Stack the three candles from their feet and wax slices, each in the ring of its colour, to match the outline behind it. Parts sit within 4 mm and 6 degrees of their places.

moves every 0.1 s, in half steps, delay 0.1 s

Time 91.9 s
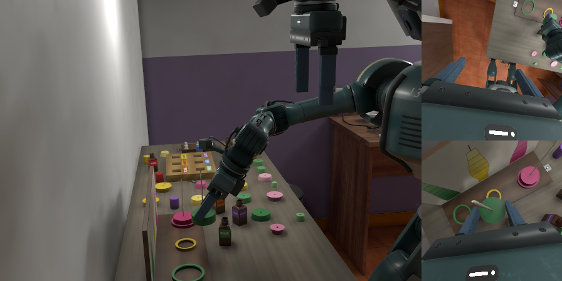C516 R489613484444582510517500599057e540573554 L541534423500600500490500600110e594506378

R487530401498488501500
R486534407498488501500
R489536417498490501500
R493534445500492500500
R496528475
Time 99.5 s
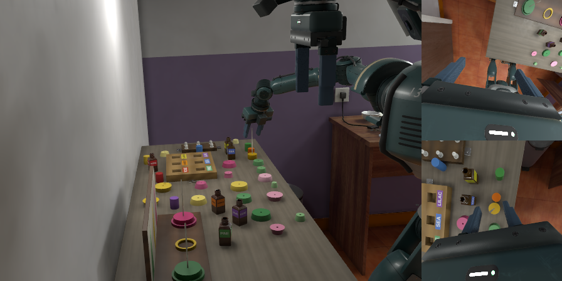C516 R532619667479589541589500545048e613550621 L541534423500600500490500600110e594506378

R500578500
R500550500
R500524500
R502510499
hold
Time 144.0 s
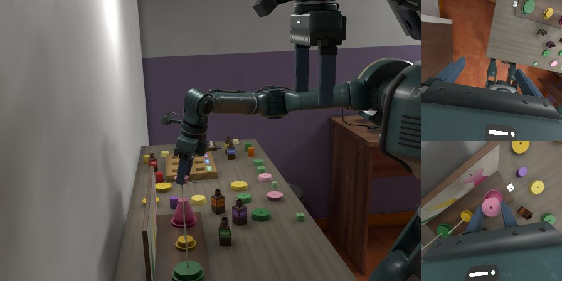C516 R476606522473596507524500597038e543566571 L541534423500600500490500600110e594506378

R500552500
R500534500
R500516500
R500506500500500500510
R500502500500500500509
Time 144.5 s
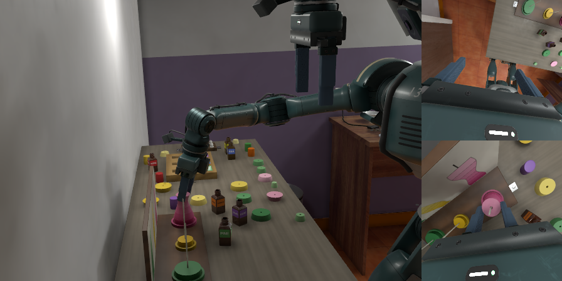C516 R476618522473596507524500597038e544571572 L541534423500600500490500600110e594506378

hold
hold
hold
hold
R513494497
R532488496499498498500e506490521
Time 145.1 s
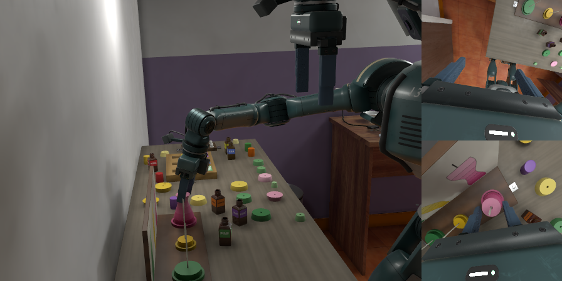C516 R476618522473596507524500597047e544571572 L541534423500600500490500600110e594506378

R559488505499496496500e516494541
R578490523499494496513
R589498540498490491500
R587506554499488488500
R588512561497486487500
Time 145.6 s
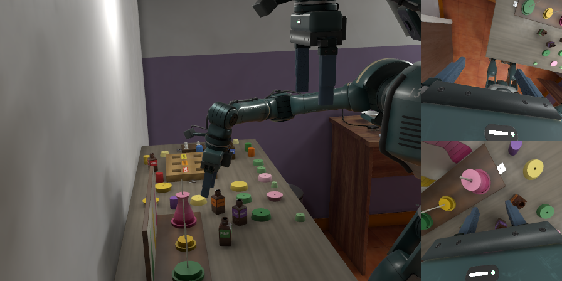C516 R494616528477597504518500598060e550571584 L541534423500600500490500600110e594507378

R587514564497484487500
R586512565499484488500
R585512564500486487500
R586514565500486487500
R586514565499486486500
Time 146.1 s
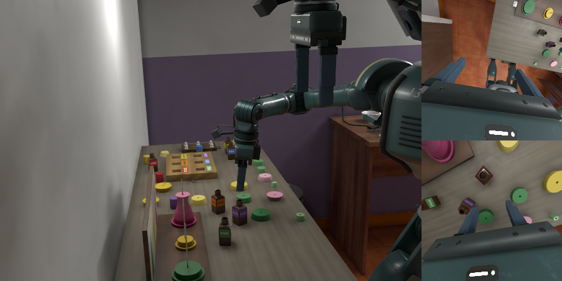C516 R517619544487599501504500600060e567570603 L541534423500600500490500600110e594507378

R586512565499486486500
R583512565500486487500
R580520562501486489500
R570526552500488490500
R546530533499492493500
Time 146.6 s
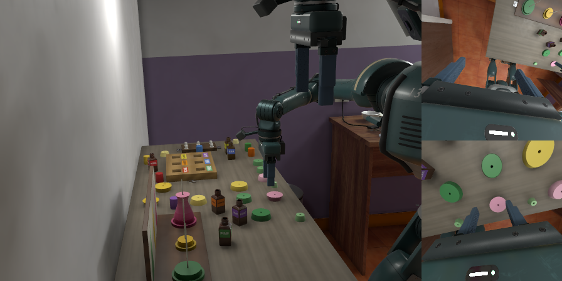C516 R540624561498600500491500600060e589563616 L541534423500600500490500600110e594507378

R521530517
R505520506
hold
hold
hold
R493518498
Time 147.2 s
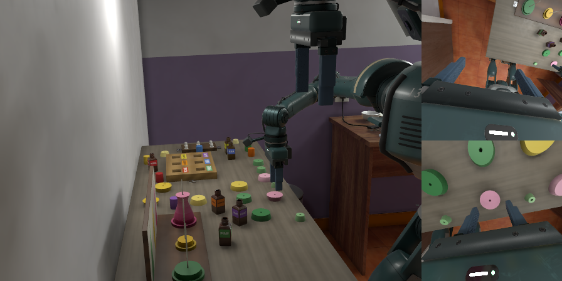C516 R544629564500600500489500599060e595561619 L541534423500600500490500600110e594506378

R489534496
R492542496
R496540498
R500526500
R500512500
